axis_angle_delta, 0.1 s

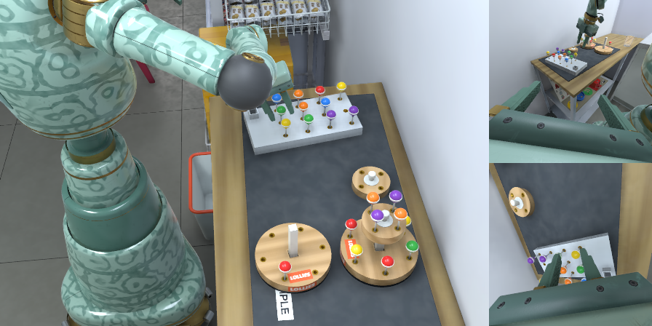R 381 -326 146, 29 -16 -94, -84 42 -33, 36. L 315 133 199, 27 -90 -35, -96 -20 -22, 110. Base. Camera -205 -1184 1095, 33 59 -73, 84 -54 -6

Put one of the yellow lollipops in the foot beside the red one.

right position: 1.6 2.3 -2.5; rotation: 0.26 -0.06 0.96 2.6
left position: 0.0 0.0 0.0
base: 0.0 0.0 0.0
